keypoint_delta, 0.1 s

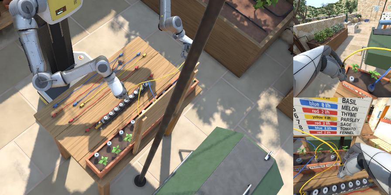R 59 1513 814, 45 88 14, 32 -2 -95, 0, tips 18 41 122, 19 64 124, 7 48 67, -11 47 60. L 412 1471 1059, 1 88 -48, -100 3 2, 0, tips 18 -41 123, 19 -63 124, 7 -49 67, -11 -47 60. Base. Camera 1708, 10 88 47, 99 -11 0

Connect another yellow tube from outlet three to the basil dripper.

R519535538509495503508495503t504528485i505474483m500500500r500500500 L501527489501494489501494490t503471485i506527482m500500500r500500500 B500500500
